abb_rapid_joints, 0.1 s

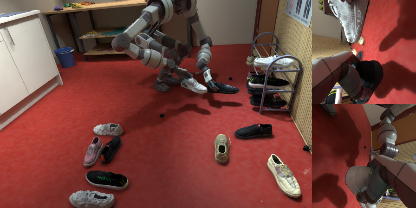R joints 39 75 -52 128 0 -12 -11, 469 -245 246, 58 0 -82, 0 100 0, 64, tips 22 16 153, 30 101 155, 6 99 155. L joints 63 24 -69 102 -23 -53 7, 649 -70 168, 60 30 -74, -44 90 0, 63, tips 21 -16 153, 30 -101 155, 7 -98 155. Torso joints 49. Base. Camera 1461 -1710 1109, -60 62 -51, 76 64 -11
T_ROB_R: MoveAbsJ [39.3,75.4,-52.4,127.6,-0.1,-11.9,-10.9], vmax, fine, tool0;
T_ROB_R: g_MoveTo 64.0;
T_ROB_R: Set_thumb [21.6,15.6,153.4];
T_ROB_R: Set_index [30.1,100.5,154.8];
T_ROB_R: Set_middle [6.2,99.3,154.7];
T_ROB_L: MoveAbsJ [62.8,23.7,-69.0,102.3,-23.3,-52.7,6.8], vmax, fine, tool0;
T_ROB_L: g_MoveTo 62.5;
T_ROB_L: Set_thumb [21.0,-16.4,153.3];
T_ROB_L: Set_index [30.1,-100.9,154.8];
T_ROB_L: Set_middle [6.7,-97.7,154.9];
Set_torso [49.2];
Set_base [0.0,0.0,0.0];

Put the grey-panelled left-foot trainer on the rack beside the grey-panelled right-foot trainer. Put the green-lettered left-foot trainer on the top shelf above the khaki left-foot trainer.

T_ROB_R: MoveAbsJ [38.7,75.4,-51.9,127.7,-0.6,-11.9,-10.6], vmax, fine, tool0;
T_ROB_R: g_MoveTo 49.5;
T_ROB_R: Set_thumb [22.7,42.6,149.3];
T_ROB_R: Set_index [29.0,83.3,152.9];
T_ROB_R: Set_middle [6.5,89.8,152.6];
T_ROB_L: MoveAbsJ [65.3,24.7,-68.8,97.1,-24.9,-47.2,8.4], vmax, fine, tool0;
T_ROB_L: g_MoveTo 47.7;
T_ROB_L: Set_thumb [21.0,-42.3,149.4];
T_ROB_L: Set_index [29.2,-83.0,152.8];
T_ROB_L: Set_middle [6.5,-89.1,153.2];
Set_base [0.2,0.0,0.0];
